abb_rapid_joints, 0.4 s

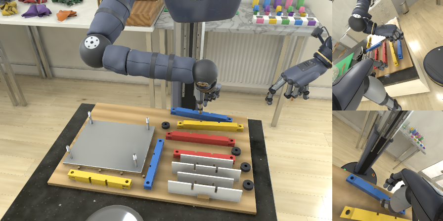R joints 55 30 -83 102 95 -82 -87, 330 -56 65, 0 0 -100, -89 45 0, 27, tips 15 26 124, 23 68 125, 6 67 125, -10 40 66, -22 39 60. L joints 57 58 -70 107 101 -62 -54, 440 180 147, 0 -1 -100, 5 100 -1, 96, tips 15 12 123, 24 -105 124, 6 -106 125, -10 -40 67, -21 -39 60. Torso joints 873. Base. Camera 1040 -292 635, -77 12 -62, 17 99 -2
T_ROB_R: MoveAbsJ [54.6,30.4,-82.6,101.9,95.0,-81.9,-86.8], vmax, fine, tool0;
T_ROB_R: g_MoveTo 26.7;
T_ROB_R: Set_thumb [15.1,25.7,124.4];
T_ROB_R: Set_index [23.3,67.5,125.2];
T_ROB_R: Set_middle [6.5,67.2,124.9];
T_ROB_R: Set_ring [-9.8,40.0,65.8];
T_ROB_R: Set_little [-21.7,39.4,59.5];
T_ROB_L: MoveAbsJ [56.8,58.2,-69.9,107.2,100.8,-62.2,-54.4], vmax, fine, tool0;
T_ROB_L: g_MoveTo 96.0;
T_ROB_L: Set_thumb [15.1,12.3,123.0];
T_ROB_L: Set_index [24.0,-105.5,124.3];
T_ROB_L: Set_middle [6.0,-106.2,125.3];
T_ROB_L: Set_ring [-10.4,-40.0,66.6];
T_ROB_L: Set_little [-21.2,-38.6,60.1];
Set_torso [873.1];
Set_base [0.0,0.0,0.0];

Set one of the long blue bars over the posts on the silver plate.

T_ROB_R: MoveAbsJ [52.8,29.7,-83.9,99.1,93.4,-80.2,-89.3], vmax, fine, tool0;
T_ROB_R: Set_thumb [14.7,26.1,123.8];
T_ROB_R: Set_index [23.3,67.7,125.2];
T_ROB_R: Set_middle [6.5,67.4,125.0];
T_ROB_R: Set_ring [-9.8,40.0,65.9];
T_ROB_R: Set_little [-21.5,39.4,59.6];
T_ROB_L: MoveAbsJ [56.8,58.2,-69.9,107.1,100.8,-62.2,-54.5], vmax, fine, tool0;
T_ROB_L: Set_thumb [15.1,12.0,123.1];
T_ROB_L: Set_index [23.6,-105.6,124.3];
T_ROB_L: Set_middle [5.5,-106.2,125.3];
T_ROB_L: Set_ring [-10.4,-40.0,66.8];
T_ROB_L: Set_little [-20.8,-38.6,59.9];
